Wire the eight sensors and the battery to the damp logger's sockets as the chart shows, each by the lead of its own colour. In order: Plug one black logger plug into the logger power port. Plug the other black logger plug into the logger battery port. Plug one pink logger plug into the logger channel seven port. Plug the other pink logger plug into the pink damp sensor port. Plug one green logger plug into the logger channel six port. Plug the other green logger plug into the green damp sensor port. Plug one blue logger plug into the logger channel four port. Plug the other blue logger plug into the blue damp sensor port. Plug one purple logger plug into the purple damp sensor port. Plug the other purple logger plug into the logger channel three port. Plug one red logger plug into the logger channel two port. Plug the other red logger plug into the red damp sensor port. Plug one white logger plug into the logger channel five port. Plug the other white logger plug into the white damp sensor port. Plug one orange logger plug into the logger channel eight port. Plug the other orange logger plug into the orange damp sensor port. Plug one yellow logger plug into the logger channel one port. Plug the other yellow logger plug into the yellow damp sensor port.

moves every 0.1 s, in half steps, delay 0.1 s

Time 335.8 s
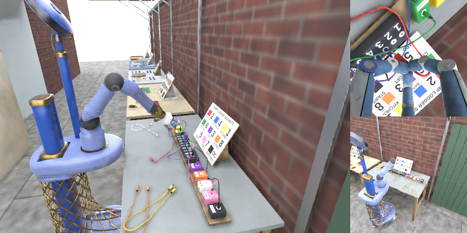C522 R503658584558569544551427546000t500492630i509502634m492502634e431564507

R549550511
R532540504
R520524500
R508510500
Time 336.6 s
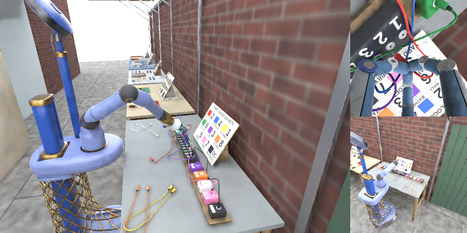C522 R512668586559568544551427545000t500492630i509502634m492502634e439574508

hold
R500498498509500496500
R501494496518500491500
R510492492518500489500
R514496492514500490500
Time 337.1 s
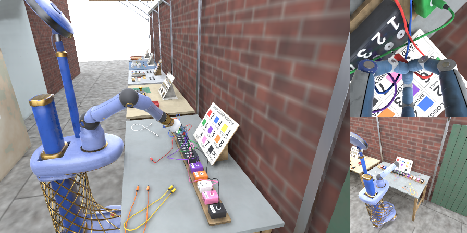C522 R513667586562562549548421539000t500492630i509502634m492502634e441583498

R513508496509500494500
R509516498
R500516500
R494514501
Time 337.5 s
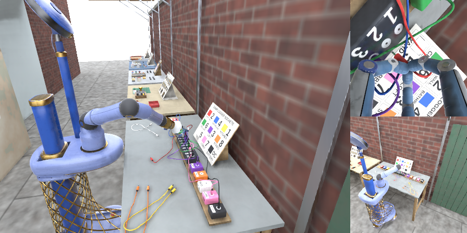C522 R515669585564557552545418535000t500492630i509502634m492502634e442590493

R485508503
R479504504
R477502506e498506491
R475500505e497506493
